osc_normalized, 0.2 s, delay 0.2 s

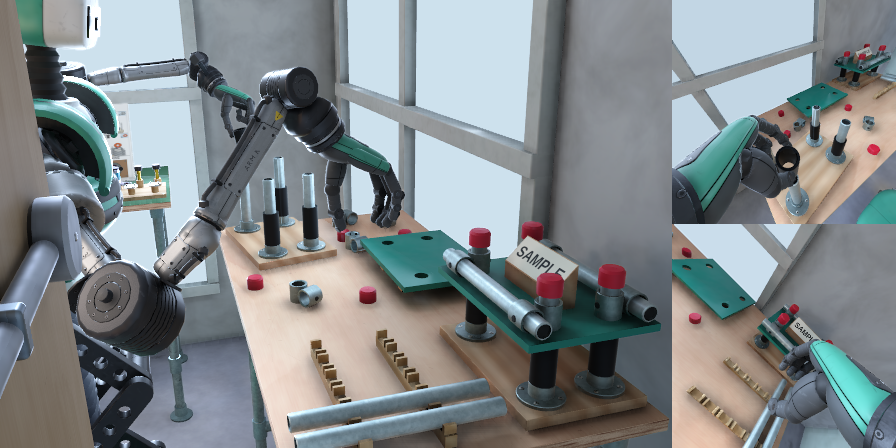R 462 -350 282, 0 0 -100, 99 16 0, 44, tips 15 18 125, 21 77 126, 3 76 126, -13 77 122, -28 79 109. L 413 444 284, -9 -48 -87, -96 28 -6, 16, tips 11 -25 124, 24 -68 126, 7 -45 63, -10 -43 56, -22 -42 51. Base. Camera 183 -1182 566, 27 91 -32, 96 -29 -3

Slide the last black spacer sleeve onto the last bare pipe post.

[0.000, 0.000, 0.000, 0.000, 0.000, 0.000, 0.08, 0.000, 0.000, 0.000, 0.000, 0.000, 0.000, 0.000, 0.000, 0.000, 0.000, 0.000, 0.000, 0.000, 0.000, 0.000, 0.005, -0.003, 0.001, 0.000, 0.000, 0.000, 0.93, 0.005, -0.006, -0.006, 0.004, 0.002, -0.007, 0.000, 0.000, 0.000, 0.000, 0.000, 0.000, 0.000, 0.000, 0.000, 0.000, 0.000, 0.000]
